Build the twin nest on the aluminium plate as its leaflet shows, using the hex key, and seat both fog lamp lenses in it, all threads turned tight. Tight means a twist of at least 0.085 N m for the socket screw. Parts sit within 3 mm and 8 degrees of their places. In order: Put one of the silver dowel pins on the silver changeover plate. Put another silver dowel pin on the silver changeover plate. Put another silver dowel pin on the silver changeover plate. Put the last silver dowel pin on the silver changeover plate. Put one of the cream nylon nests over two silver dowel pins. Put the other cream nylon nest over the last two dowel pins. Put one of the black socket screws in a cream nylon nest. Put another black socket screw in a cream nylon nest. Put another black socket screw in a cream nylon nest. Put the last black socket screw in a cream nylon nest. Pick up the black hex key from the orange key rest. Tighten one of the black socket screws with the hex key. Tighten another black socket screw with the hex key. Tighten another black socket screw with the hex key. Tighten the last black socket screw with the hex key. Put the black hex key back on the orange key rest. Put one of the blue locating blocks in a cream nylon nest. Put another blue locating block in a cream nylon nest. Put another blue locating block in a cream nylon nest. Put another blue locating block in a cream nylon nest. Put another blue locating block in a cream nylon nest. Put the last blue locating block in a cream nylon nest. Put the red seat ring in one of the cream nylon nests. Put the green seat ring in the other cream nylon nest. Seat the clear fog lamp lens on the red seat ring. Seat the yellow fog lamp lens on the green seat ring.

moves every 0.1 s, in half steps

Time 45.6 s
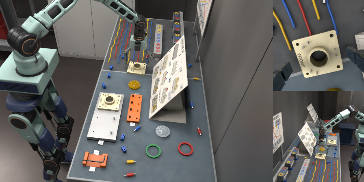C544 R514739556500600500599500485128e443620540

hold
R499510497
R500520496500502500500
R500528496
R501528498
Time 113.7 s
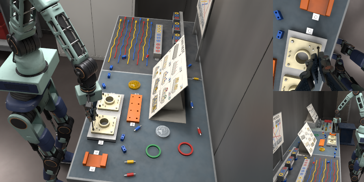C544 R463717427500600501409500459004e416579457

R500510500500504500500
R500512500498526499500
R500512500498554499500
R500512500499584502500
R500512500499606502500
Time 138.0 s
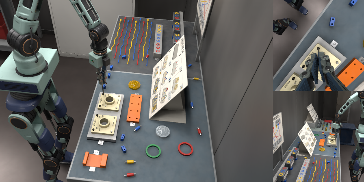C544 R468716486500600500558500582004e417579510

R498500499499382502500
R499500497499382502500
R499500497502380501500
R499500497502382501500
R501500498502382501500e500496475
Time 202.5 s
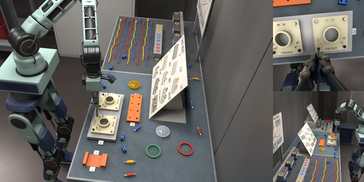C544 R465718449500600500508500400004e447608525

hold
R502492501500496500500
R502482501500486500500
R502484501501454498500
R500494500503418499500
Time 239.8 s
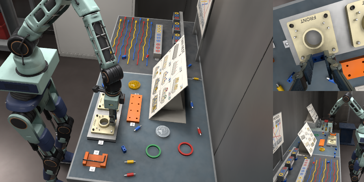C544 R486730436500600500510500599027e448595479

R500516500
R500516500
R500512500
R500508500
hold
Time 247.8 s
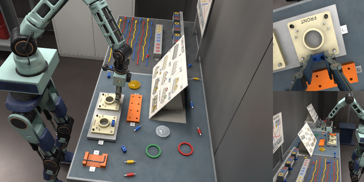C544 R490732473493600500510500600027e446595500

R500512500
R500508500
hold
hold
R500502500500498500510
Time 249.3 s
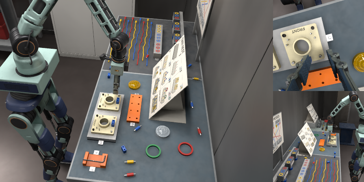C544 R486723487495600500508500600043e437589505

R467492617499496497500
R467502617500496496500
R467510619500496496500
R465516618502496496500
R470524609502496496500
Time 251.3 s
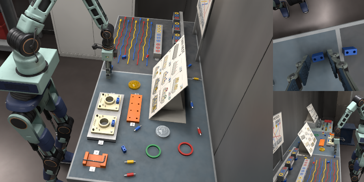C544 R472743534499600500505500600043e429596531

R500506500
R500502500
hold
R500500500500500500468
hold
hold
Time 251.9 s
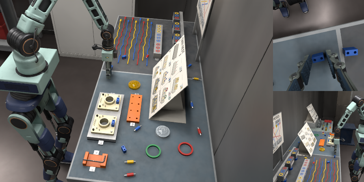C544 R472743534500600500504500600032e430597531

hold
hold
hold
hold
hold
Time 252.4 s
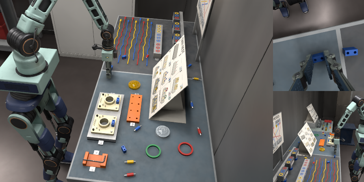C544 R472743534500600500504500600027e430597531

R500486496
R501470487500502500500
R502458460500518500500
R504452431498538499500
R504452411500556500500
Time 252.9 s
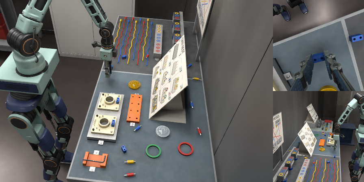C544 R472734524500600500524499597027e426591526

R503456403500566500500
R502464401499570502500
R502468401497570501500e495488481
R505474400497570501500e502494485
R503482403497564501500e511498483
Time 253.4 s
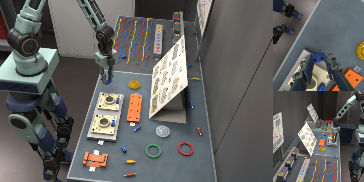C544 R473725497500600501578500563027e424585517

R502496419497552501500e521506487
R504510436498538499500e526512489
R502518463498522499500
R501520482500510500500
R498514495
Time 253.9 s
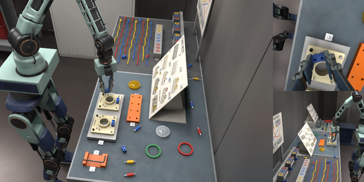C544 R474728485500600500591500541027e430587514

hold
R500500500
hold
hold
R500502500
R499504502
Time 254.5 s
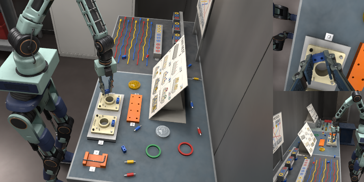C544 R474728484500600500591500541027e431588514

R499506502
R500508500
R500512500
R500514500
R500516500
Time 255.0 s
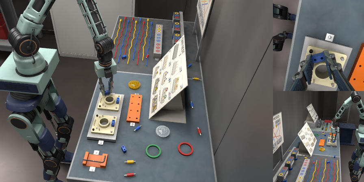C544 R474731484500600500591500541027e433589514

R500518500
R500514500
R500506500
hold
hold
R499502502500500500510
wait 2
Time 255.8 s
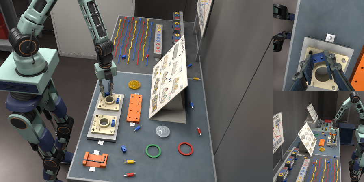C544 R474734484500600500591500541027e435590513

hold
hold
R501500498
R501496498
R500482500
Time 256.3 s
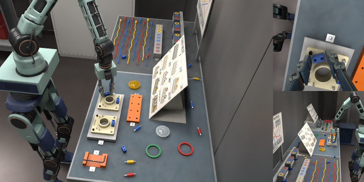C544 R474734484500600500591500541037e435590513

R501466507500498500500
R500458534500490500500
R502458567500482500506
R502468599500468500500
R502482616500458500500
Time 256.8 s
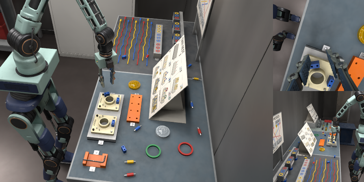C544 R474724498500600501584499554043e423585517

R501494626500450500500e466504545
R502502625500446500500
R503508627500444500500
R501516622500446500500
R501524617502450501500
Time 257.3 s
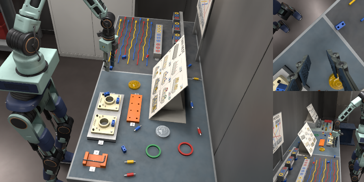C544 R474724532500600499548500587043e417588529

R503530611502454501500
R502540592502462501500
R501544564503474499500
R501540535503486499500e512528525
R501530514
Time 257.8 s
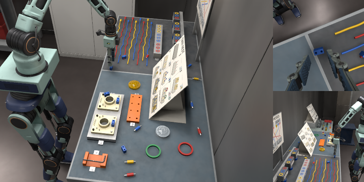C544 R474734553500600500520501598043e420598540

R500516504
hold
hold
hold
R499508497
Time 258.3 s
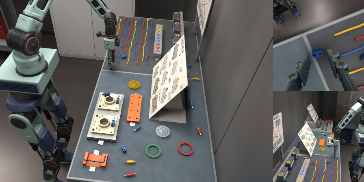C544 R474736554500600500520500598043e420599540

R497518496
R497524496500498500500
R497526496
R498522499
R500516500
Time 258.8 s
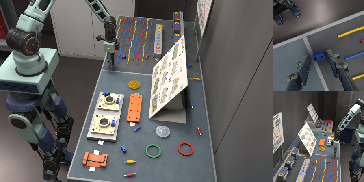C544 R474742553500600500519500598043e423602541

hold
hold
hold
R500500500500500500468
hold
hold
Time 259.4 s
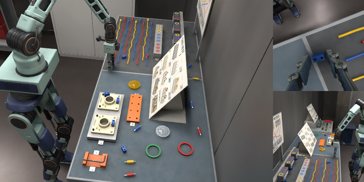C544 R474743553500600500519500598036e424602542

hold
hold
hold
hold
hold
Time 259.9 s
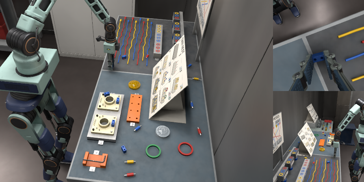C544 R474743553500600500519500598027e424602542

R500484500
R500466496
R499444477500494500500
R499432452500488500500
R499432424500476500500
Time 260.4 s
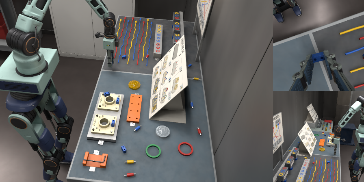C544 R473732548500600501515499599027e420594535

R498444401499464502500
R496460388499458502500
R496472383499454502500
R497480382497452501500e504472434
R497486382497452501500e506480439
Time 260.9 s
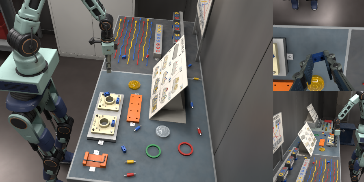C544 R473722519500600501476499597027e420582514

R496492383499452502500e511484438
R498496384499452502500
R497502382497452501500
R496506383498454499500
R496510391500456500500
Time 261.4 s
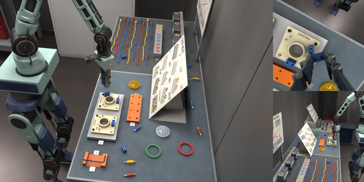C544 R472721486500600501436500577027e424579496

R497514398500462500500
R499520415497470501500
R497526435497476501500
R498526462
R499522481500496500500
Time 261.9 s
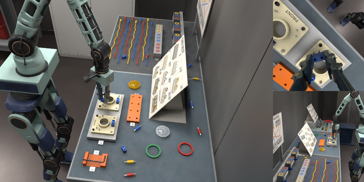C544 R472727466499600500419499558027e431582485

R501512494
R501504498
hold
hold
R502500501
R504502500
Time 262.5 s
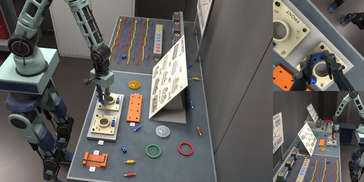C544 R472728465500600500419500558027e433583484

R504506500
R502508501500498500500
R500510500
R498514499500500500500e511508504
R498516499
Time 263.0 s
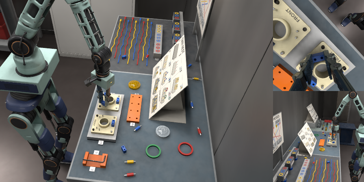C544 R472731465499600500418499557027e435584484

R500516500
R500510500
R500508500
hold
hold
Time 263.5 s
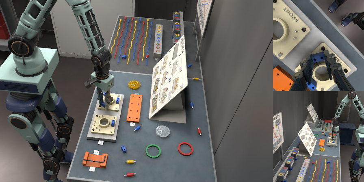C544 R472733465500600500418500557027e437585484

R500504500500500500510
hold
R500502500
hold
R500490500
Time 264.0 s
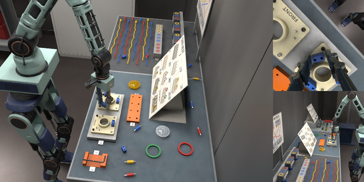C544 R472734465500600500418500557037e437586483

R500476500
R503462515
R508450543500496500500
R514452574499488502506
R517466601499478502500
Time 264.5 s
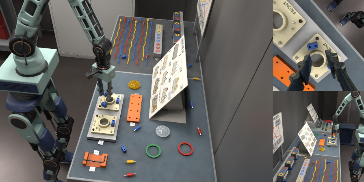C544 R474723474500600500416500554039e428580489

R522478617500470500500
R524486623500466500500
R524490623502464501500
R521496619502464501500e504510546
R522498622503462499500e507514550
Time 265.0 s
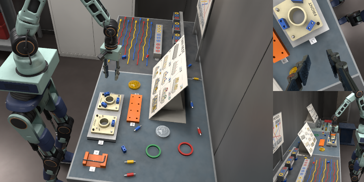C544 R480719506499600499403500526043e426581502

R521502623503462499500e511518547
R523504620500462500500
R522506617500462500500
R522508622503460499500
R523512620503460499500
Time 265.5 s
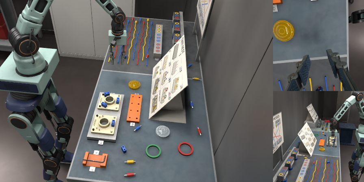C544 R485720540499600499401499489043e430588515

R521516619503462499500
R522520622501464498500
R520526616501466498500
R519534606503470499500e522560555
R518540592503474499500
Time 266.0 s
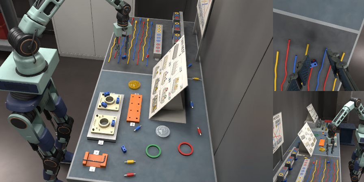C544 R490727571499600499410499457043e437602530

R513544571501480498500
R509542542501490498500
R503534520503496499500
R502522505
hold
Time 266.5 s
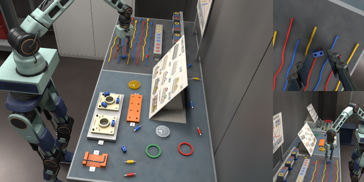C544 R492736582499600500414499448043e441613537

hold
hold
hold
R500508500
R500518500
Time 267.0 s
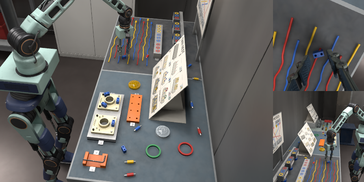C544 R492738582500600500414500449043e441613537

R500526500
R502526501
R500522500
R500514500
R500506500
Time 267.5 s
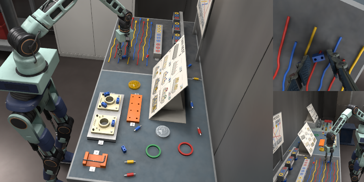C544 R492743582500600500414500449043e443616538

hold
R500500500500500500468
hold
hold
hold
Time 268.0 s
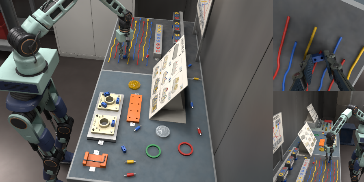C544 R492743582500600500414500449028e443616538

hold
hold
hold
hold
R498484499
R498464495
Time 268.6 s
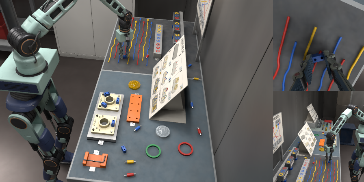C544 R492742582500600500414500449027e442616538

R496440475
R491426450
R487426420500502500500
R483440395
R481456382499504502500e473434437
